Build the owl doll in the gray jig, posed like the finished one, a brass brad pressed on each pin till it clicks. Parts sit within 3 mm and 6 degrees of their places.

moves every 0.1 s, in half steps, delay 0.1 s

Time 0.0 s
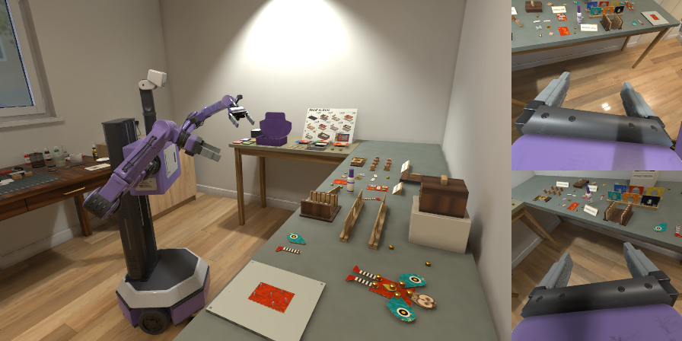C517 R462565513587548512513501401094e362594472 L484553646547555431416503446094e393553729

hold
R500496500 L500496500
R500486500e500488500 L500486500e500488500
R500472500e500472500 L500472500e500472500
R500456500e500456500 L500456500e500456500
R499444502e503446499 L498444499e500446500
R500432500e506438499 L498432499e501440498
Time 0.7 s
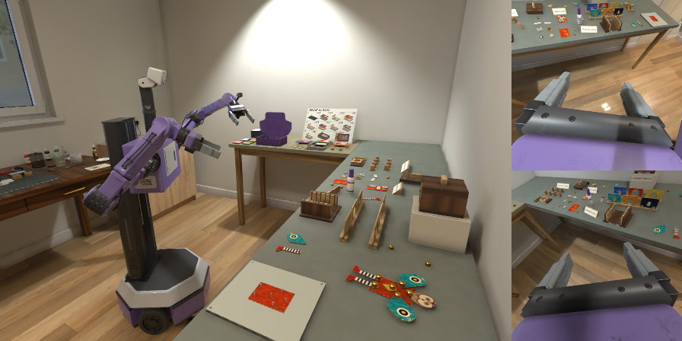C517 R462561513587548512513501401094e363590472 L484549646547555431416503446094e393549728

R500432500e506436499 L500432500e501438498
R500438500e500440500 L500438500e501440498
R500446500e497444501 L500446500e500444500
R500448500e497446501 L500448500e500446500
R500446500e500446500 L500448500e500446500
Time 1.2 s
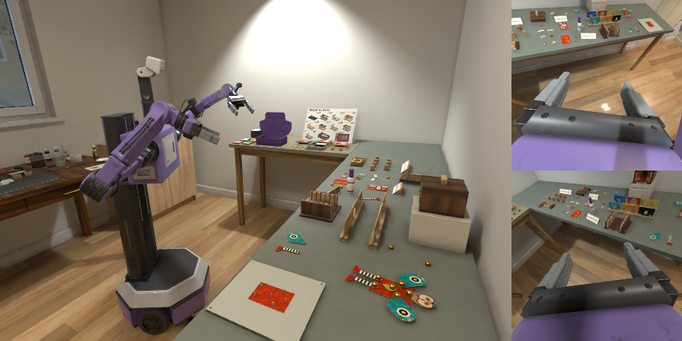C517 R462547513587548512513501401094e363577472 L484536646547555431416503446094e394536728

R500444500e500446500 L500444500e500444500
R500442500e500444500 L500442500e500444500
R498442499e500444500 L499442502e500444500
R498446499e498446499 L499446502e500446500
R500450500e500448500 L500448500e500448500
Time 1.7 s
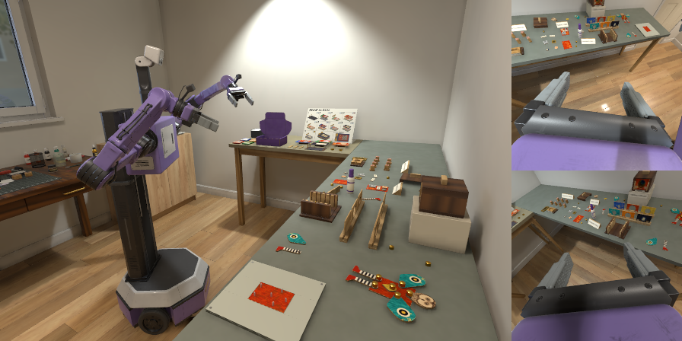C517 R462536513587548512513501401094e363565472 L484524646547555431416503446094e394525728

R500452500e500450500 L500450500e500448500
R500456500e497454501 L500456500e499452502
R500466500e493462503 L500468500e498460503
hold
L500494500
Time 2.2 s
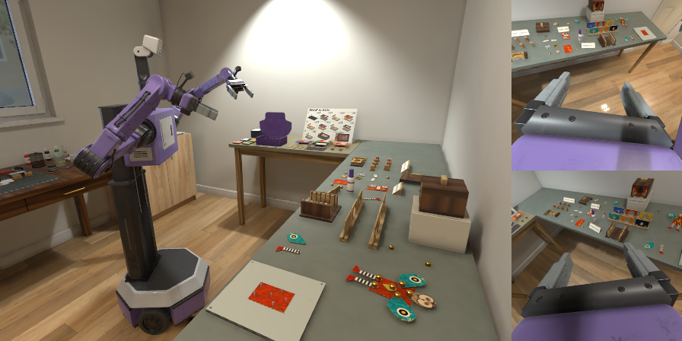C517 R462526513587548512513501401094e363555472 L484514646547555431416503446094e393514728

hold
hold
hold
hold
hold
B501500495
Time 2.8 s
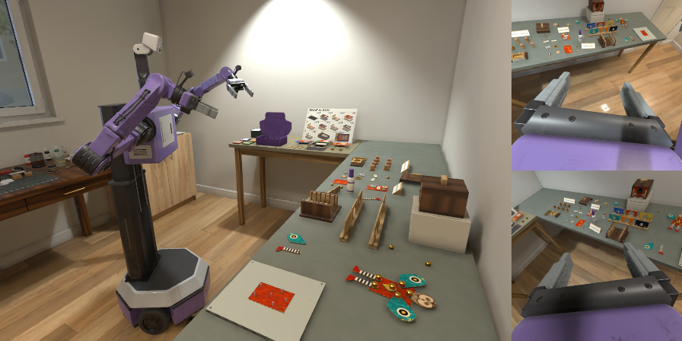C517 R462525513587548512513501401094e362554472 L484513646547555431416503446094e393513729

B502500485
B503500472
R499500497 L502500497 B505500460
R498500496 B506500450
B508500440
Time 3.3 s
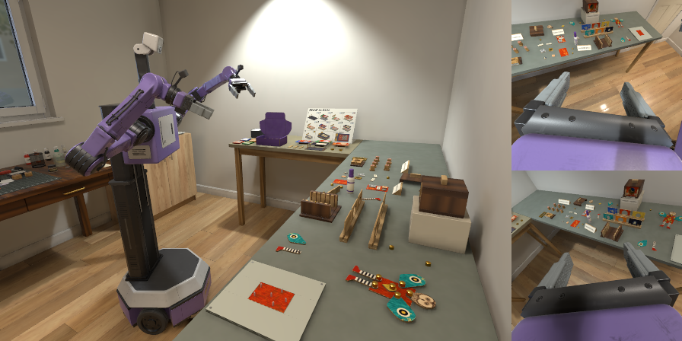C517 R457525507587548506507501400094e355554472 L487513638542555428413503451094e402513726

L501500498 B509499432
R498500499 L499498497 B510499425
B510499420
B511499416
R497498498 B511499413
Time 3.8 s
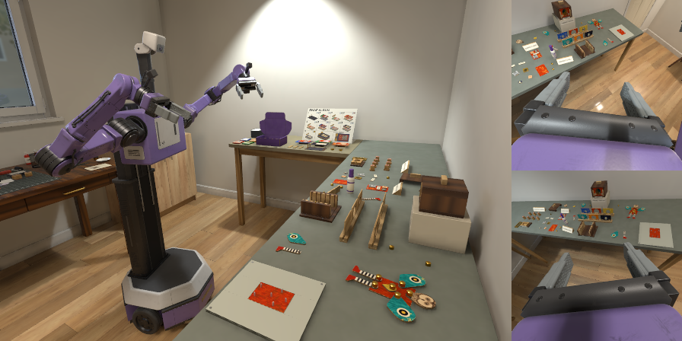C517 R436525484586548486483501401094e328554474 L495513604524555420404503473094e433513710

B511499412
B511499413
B511499416
B510499420
L500500500 B509499426
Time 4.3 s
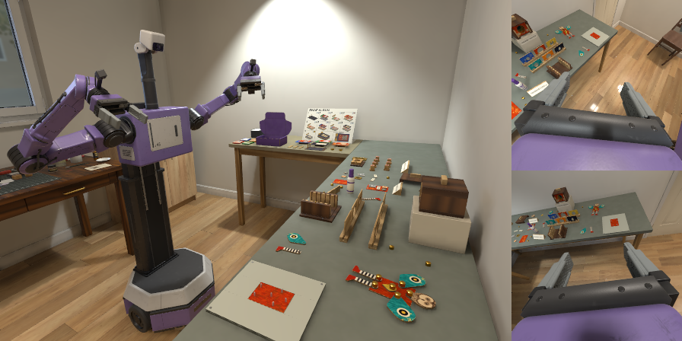C517 R401525464578548461455501411094e296555486 L494513561499555416400503503094e466513680

R501500503 B509499433
B508499441
L501500503 B507500450
B505500461
R502498501 B503500473
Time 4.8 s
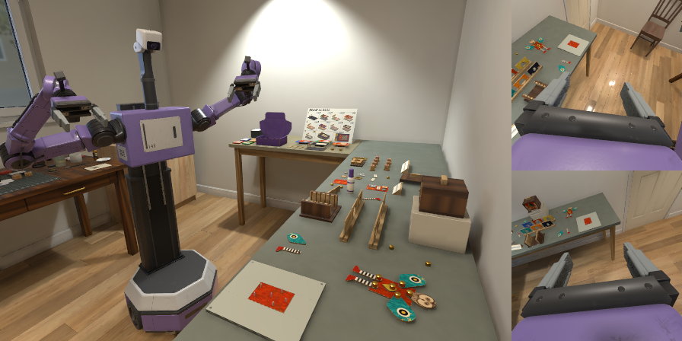C517 R373525456568548444436501423094e275555501 L485513530481555419403503525094e484513652

B502500484
R503498502 L501498506 B502500494
L502500504 B507500499
B515500501
B525500501
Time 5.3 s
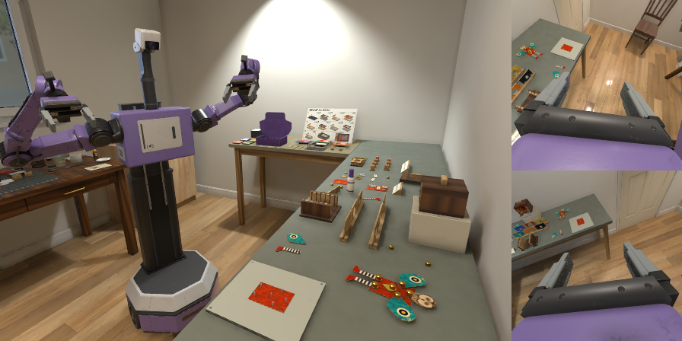C517 R366525455565548441432501427094e271554505 L482513523477555420405503530094e488513645

B533500501
B542500501
B549500500
B556500500
B562500500
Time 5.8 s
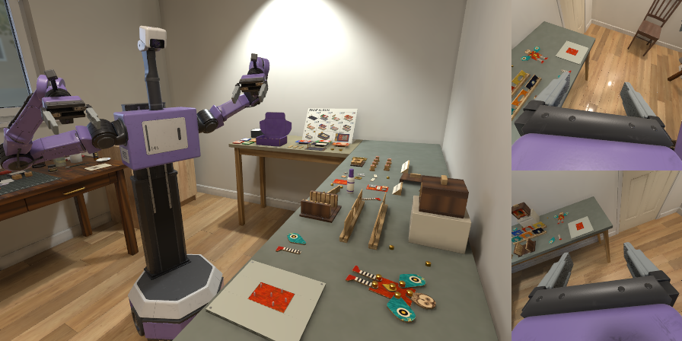C517 R377525442565548441432501427094e282554492 L493513510477555420405503530094e499513632

R502502497 B568500500
B572500500
B575500500
B577500500
B578500500
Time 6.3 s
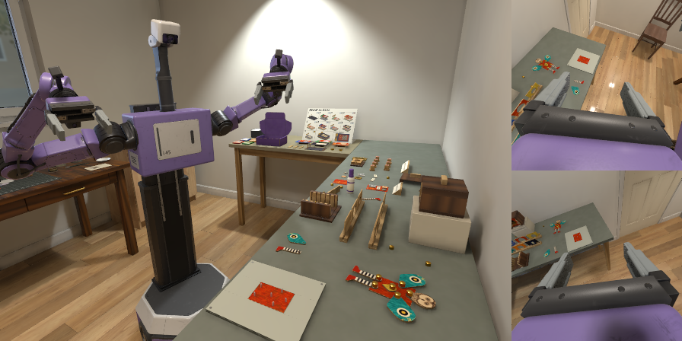C517 R399525416564548441432501427094e303554466 L514513484477555420405503530094e520513606

B577500500
B576500500
B574500500
L499498502 B571500500
B566500500
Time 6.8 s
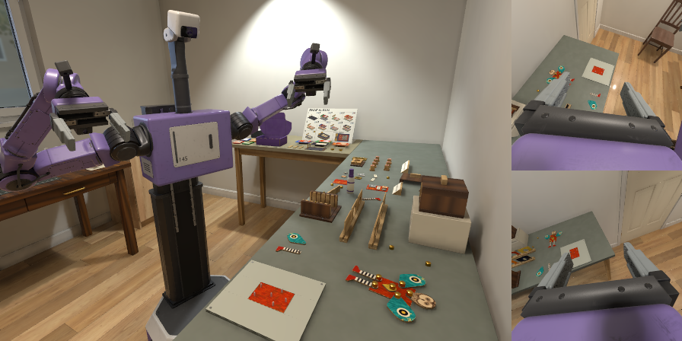C517 R423525386564548441432501427094e328554437 L539513455476555420405503530094e545513577

B561500499
B554500499
B547500500
B539500500
B531500500
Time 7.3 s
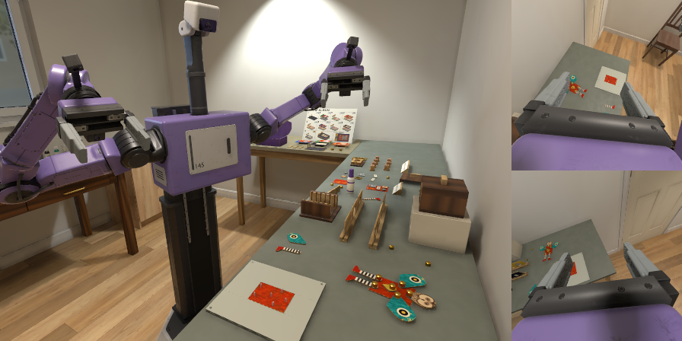C517 R442525364564549441432501427094e346554415 L558514432476555420405503530094e563513555

B523500500
B514500500
hold
hold
hold
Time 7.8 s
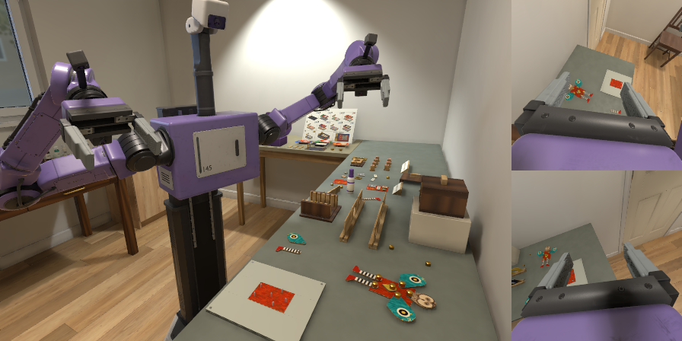C517 R449525356564549441432501427094e353554407 L564514424476555420405503530094e570513547

hold
hold
hold
hold
hold
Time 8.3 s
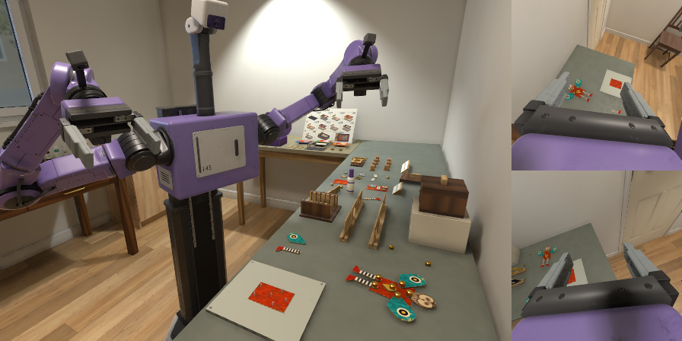C517 R448525356564548441432501427094e353554407 L564513424476555420405503530094e570513547

hold
hold
hold
L505504503500496500460
L512508508500492500460
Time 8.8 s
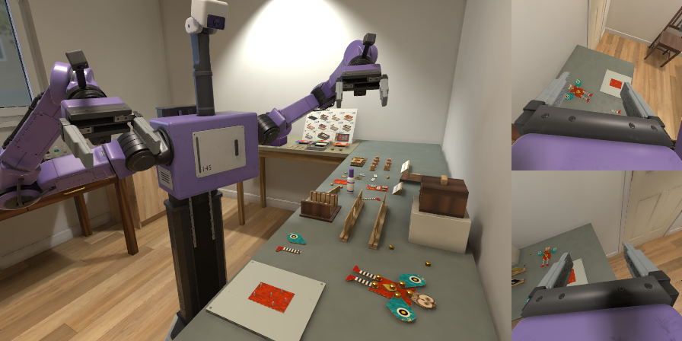C517 R448525356564548441432501427094e353554407 L564513424476555420405503530094e570513547

L521516516500484500460
L533522522503478499486
L547534533503468499500
L559540541504460501500
L567548547504454501500e498548547
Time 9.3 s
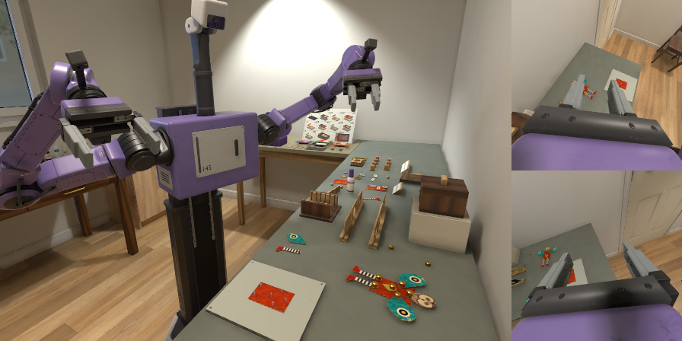C517 R448525356564548441432501427094e353554407 L569517428486556418402503519044e570515551

L570550550504452501500e499552542
L571552552504450501500
L571552552504450501500
L571550552504450501500
L570550553506450502500
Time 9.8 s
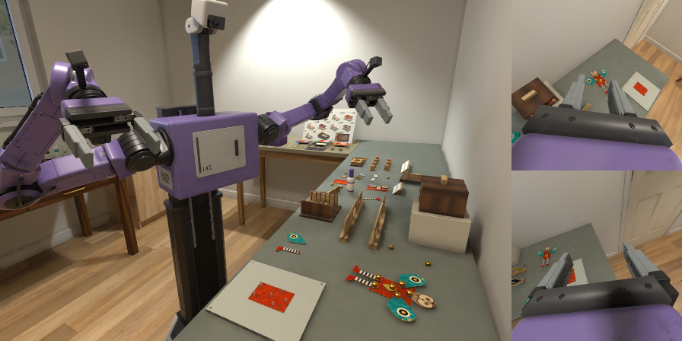C517 R448525356564548441432501427094e353554407 L583527438514558420401502484044e569526561

L570552553506450502500
L570552553505450503500
L569552555503450502500
L569552555503450502500
L568552557503450502500
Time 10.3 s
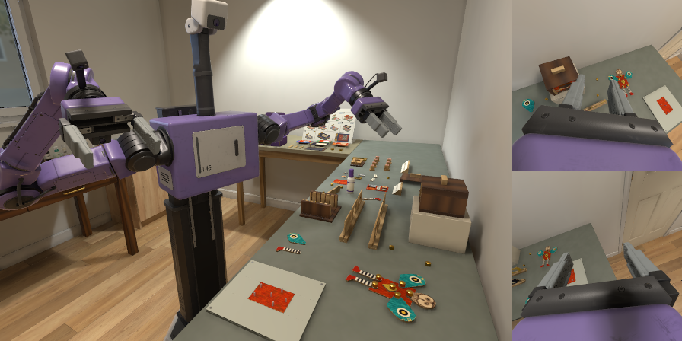C517 R448525356564548441432501427094e353554407 L598538450540560431413501450044e568535565

L568554557505452503500
L567554558505452503500
L565554557505450503500
L565554557505450503500
L565554557502450504500
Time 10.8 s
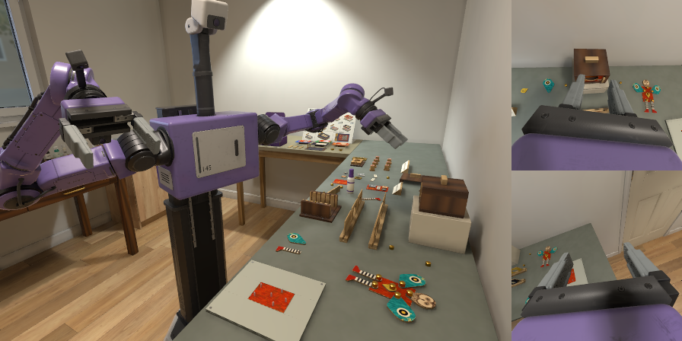C517 R448525356564548441432501427094e353554407 L612549462560563451436501423044e567541568

L564556559502450504500
L564554559502450504500
L563554561502450504500
L561554559502450504500
L561554559502452504500
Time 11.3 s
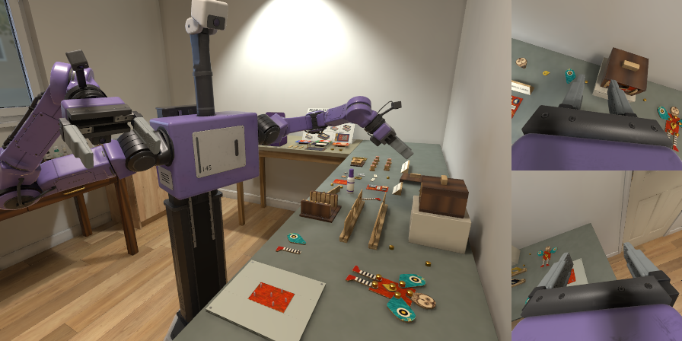C517 R448525356564548441432501427094e353554407 L626561474572565476467501406044e567542567

L560554558502452504500
L561554559499452504500
L560556558499450504500
L559556560499450504500
L557556559501450503500
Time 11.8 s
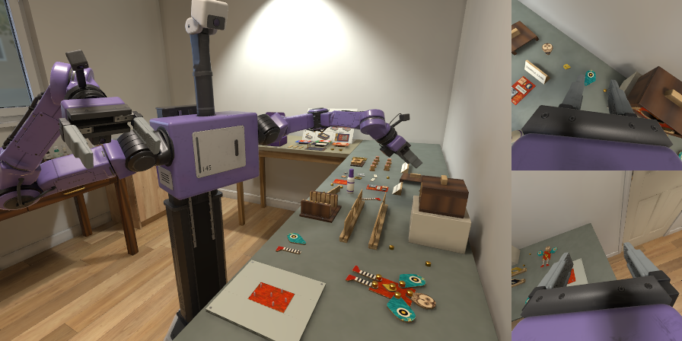C517 R448525356564548441432501427094e353554407 L639572487573568502502500400044e569538564

L555556558501452503500
L556558556498452503500e519480457
L556558556498452503500e520484451
L556558556498452503500e521490447
L554560557498452503500
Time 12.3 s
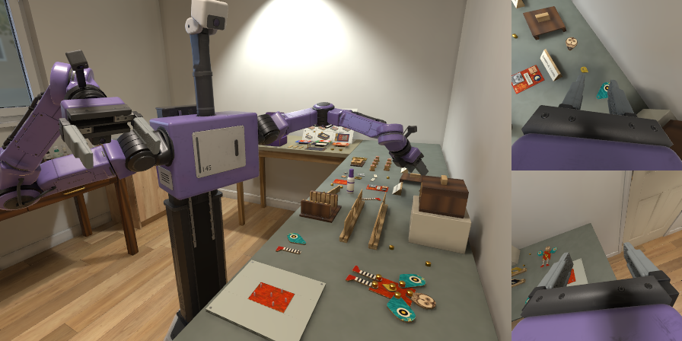C517 R448525356564548441432501427094e353554407 L651585499566570527538500407044e573533556

L554562557498452503500
L552566556496452502500
L553566554496452502500
L544564546496458502500
L536556536497466501500
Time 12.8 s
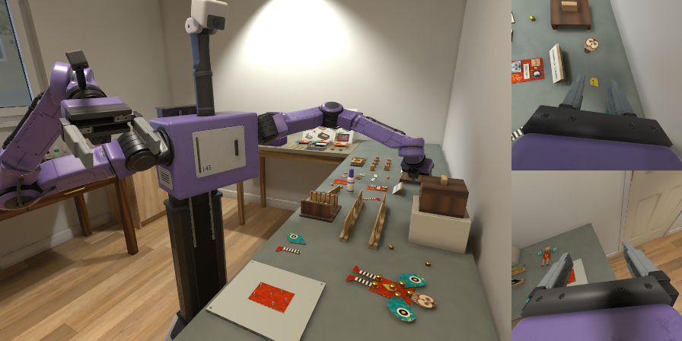C517 R448525356564548441432501427094e353554407 L662598511551572547568500426044e577533542

L522544524499478502500
L515532514500488500500
hold
L502508504
hold
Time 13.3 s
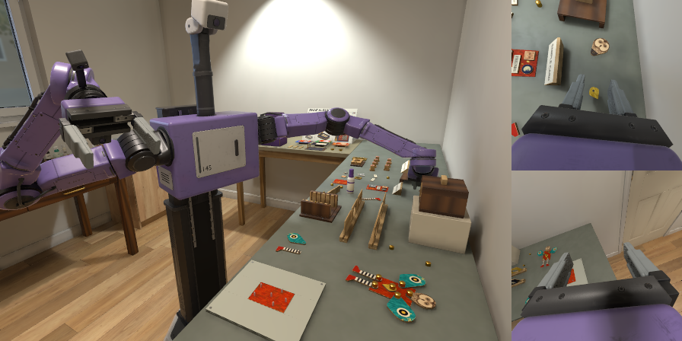C517 R448525356564548441432501427094e353554407 L668607517541573554579500439044e579539531

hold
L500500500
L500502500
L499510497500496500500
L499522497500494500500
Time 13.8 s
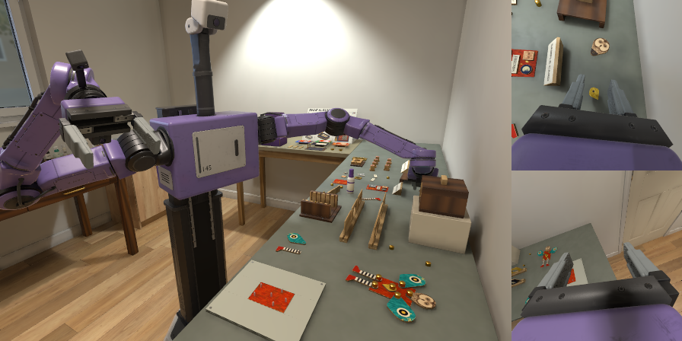C517 R448525356564548441432501427094e353554407 L668608517542573554579500439044e579539531

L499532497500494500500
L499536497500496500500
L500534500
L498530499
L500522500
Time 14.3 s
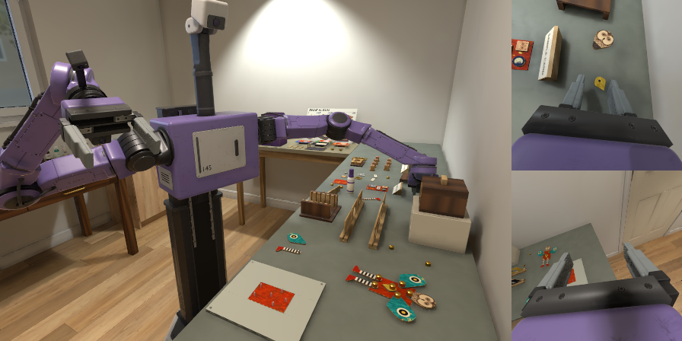C517 R448525356564548441432501427094e353554407 L668614516540573556581500442044e580542527

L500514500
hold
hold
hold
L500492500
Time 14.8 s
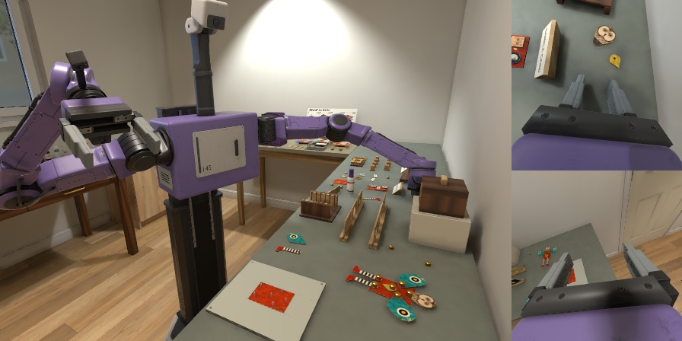C517 R448525356564548441432501427094e353554407 L668617516540573556581500442044e580544526

L500484500
L500466500
L505456503
L530448517502508497500
L555454529507516493500
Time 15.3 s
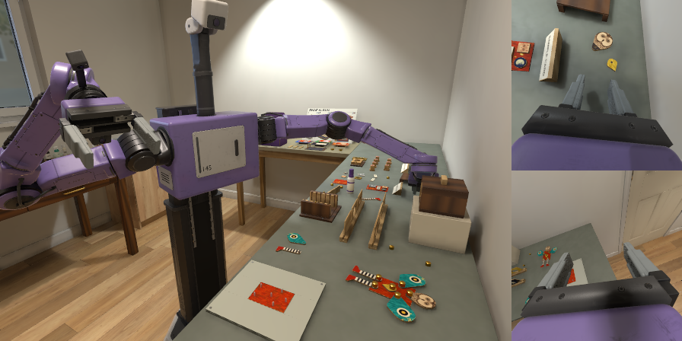C517 R448525356564548441432501427094e353554407 L668611517540573555581500442044e580542528

L569470538510520492500
L565486533510518492500
L545500522506514494500
L528504511505510496500
L513504506
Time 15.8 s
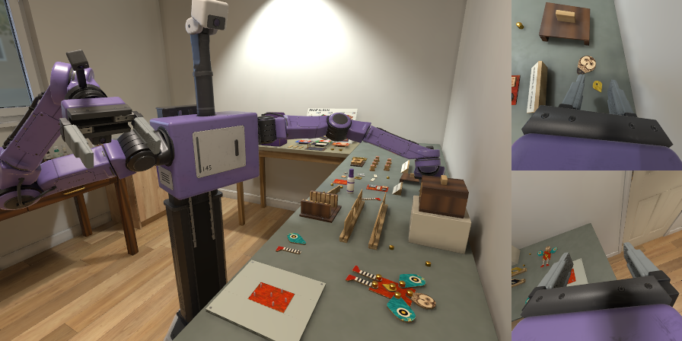C517 R448525356564548441432501427094e353554407 L680607523550568554574500432044e580543527

hold
L502502501
hold
hold
L503504502
L507508504500498500500
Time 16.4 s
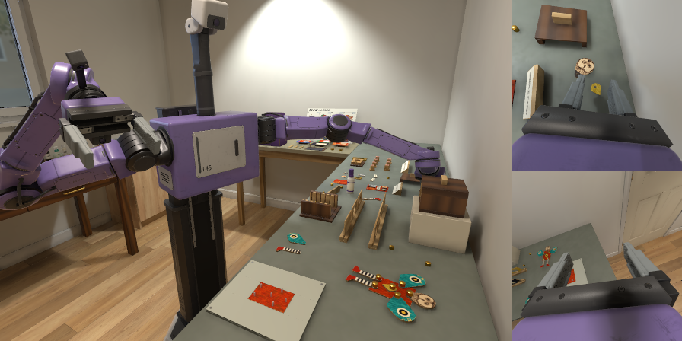C517 R448525356564548441432501427094e353554407 L681607523551567554573500431044e580544526

L513514506
L514520507501496498500
L513524506
L508528505
L505530503498498499500
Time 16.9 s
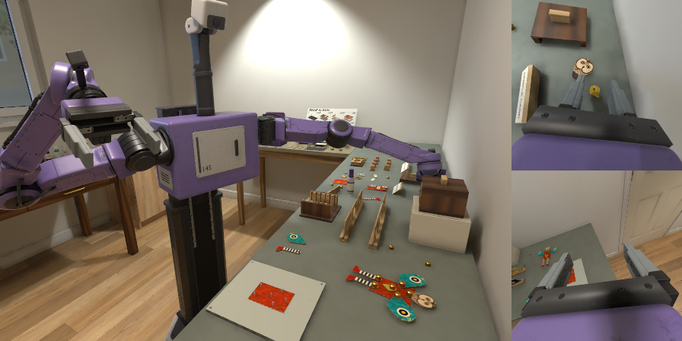C517 R448525356564548441432501427094e353554407 L683610525550567555574500433044e579550520

L502530501
L500526500e487542465
L498518499e488534471
L500510500e490522482
hold
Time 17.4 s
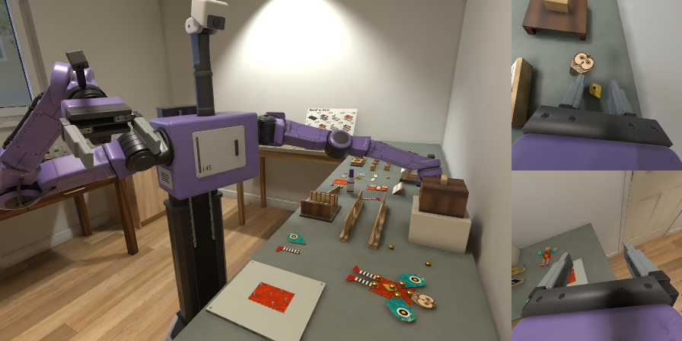C517 R448525356564548441432501427094e353554407 L684616525550567555575499433044e577559513

hold
hold
L500500500
L500500500500500500473
hold
hold
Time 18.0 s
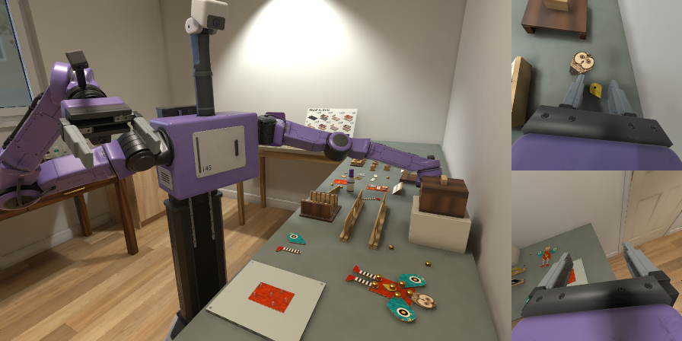C517 R448525356564548441432501427094e353554407 L684617525550567555575499433032e576560512

hold
L500498500
L500490500500500500495e509480515
L500478500
L497456498500502500500
L491440492500504500500
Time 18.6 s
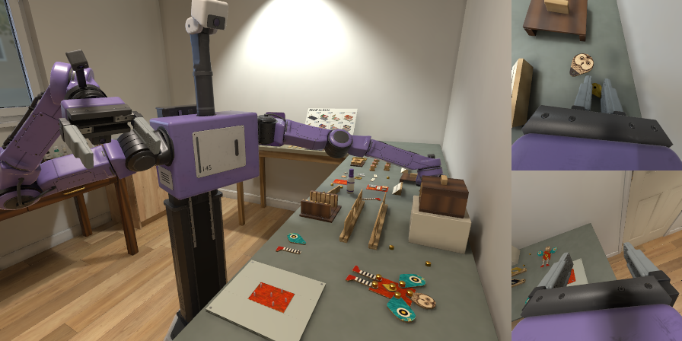C517 R448525356564548441432501427094e353554407 L684615525550567555575499433021e577557514

L473426480500508500500
L454422465500514500500
L434424447499520502500
L417432434499526502500
L406444421501530503500
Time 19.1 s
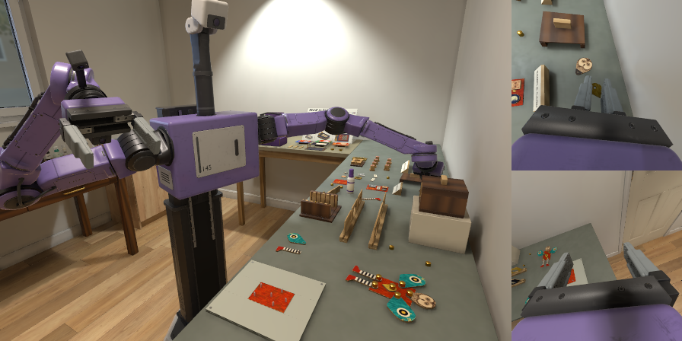C517 R448525356564548441432501427094e353554407 L676599519555567550568499427021e579538532

L399454417502532501500
L397462413502534501500
L395468412500534500500
L393474411500536500500
L393478411500534500500
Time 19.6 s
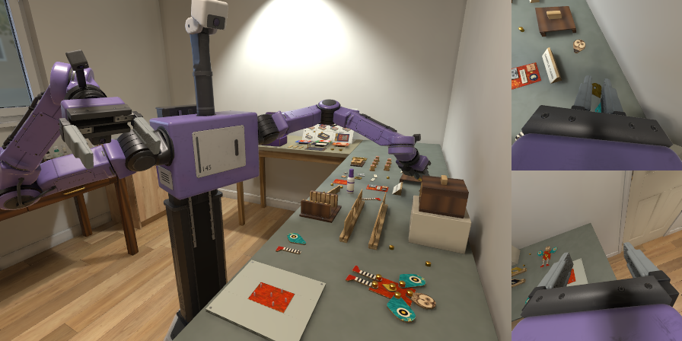C517 R448525356564548441432501427094e353554407 L655590501565567536549499413021e575530548

L392482410502536501500e495500516
L392484410502534501500e498496503
L390488409502536501500e499490497
L390490409500536500500
L390492409499536502500
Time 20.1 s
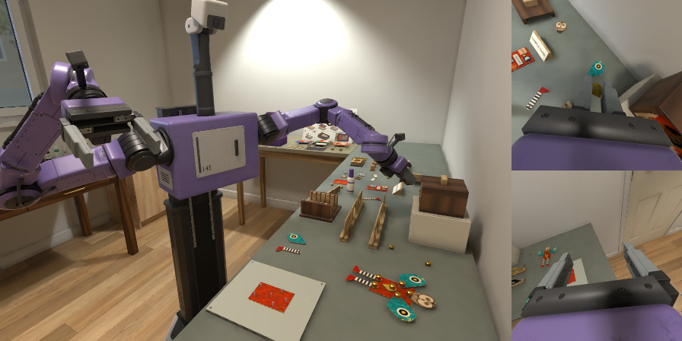C517 R448525356564548441432501427094e353554407 L632586482572566518525500403021e574529551

L390494409499536502500
L390498409501536503500
L388502408502536501500
L388502408502536501500
L387504407500536500500
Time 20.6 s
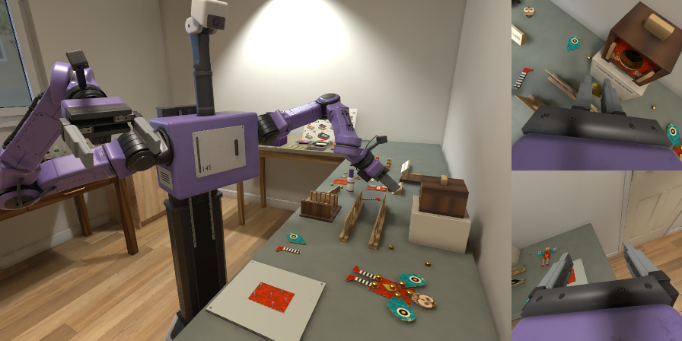C517 R448525356564548441432501427094e353554407 L609585462575567499499499400021e575524544

L387504407499536502500
L387506407499536502500
L386506408501536503500
L386508408502538501500
L384512407502538501500
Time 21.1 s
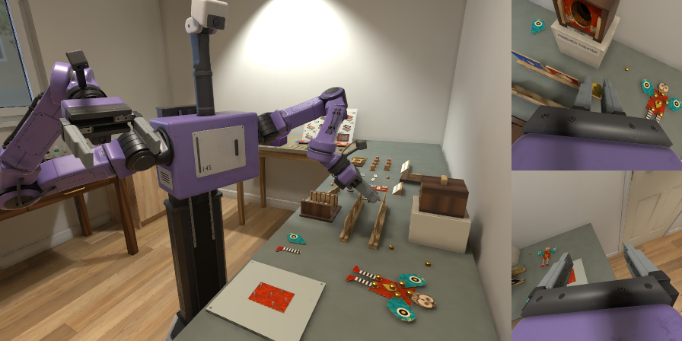C517 R448525356564548441432501427094e353554407 L585586443572567480474499403021e575518528

L384512407500538500500
L384514407499536502500
L386516408499536502500
L386518408499536502500
L383520409499536502500
